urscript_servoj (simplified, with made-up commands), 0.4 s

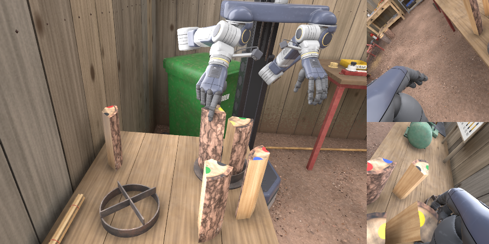R joints 54 91 -77 65 62 -73 39, 636 -429 265, -1 0 -100, 89 -45 -1, 37, tips 15 10 125, 15 78 125, 6 45 63, -10 42 56, -22 42 51. L joints -71 58 41 99 -55 -99 2, 465 -37 254, 0 0 -100, -100 0 0, 96, tips 15 12 123, 21 -106 124, 4 -106 125, -13 -107 122, -28 -104 102. Torso joints 551. Base. Camera 1267 -598 586, -87 11 -48, 10 99 5
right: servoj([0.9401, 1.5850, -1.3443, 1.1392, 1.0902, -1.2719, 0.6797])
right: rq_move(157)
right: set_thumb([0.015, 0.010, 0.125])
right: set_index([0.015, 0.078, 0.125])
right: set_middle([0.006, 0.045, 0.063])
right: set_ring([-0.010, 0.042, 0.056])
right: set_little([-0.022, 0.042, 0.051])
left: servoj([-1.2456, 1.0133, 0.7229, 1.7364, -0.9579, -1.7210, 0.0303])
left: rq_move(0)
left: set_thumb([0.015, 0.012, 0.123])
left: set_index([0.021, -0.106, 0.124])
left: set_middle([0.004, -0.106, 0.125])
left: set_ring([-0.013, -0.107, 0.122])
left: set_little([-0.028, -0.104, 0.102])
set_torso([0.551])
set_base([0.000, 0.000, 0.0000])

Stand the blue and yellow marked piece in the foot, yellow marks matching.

right: servoj([0.8604, 1.5897, -1.3472, 1.0961, 1.0680, -1.2723, 0.7089])
right: rq_move(198)
right: set_thumb([0.017, 0.038, 0.120])
right: set_index([0.018, 0.050, 0.118])
right: set_ring([-0.010, 0.043, 0.056])
right: set_little([-0.021, 0.041, 0.052])
left: servoj([-1.2474, 1.0122, 0.7225, 1.7379, -0.9585, -1.7216, 0.0310])
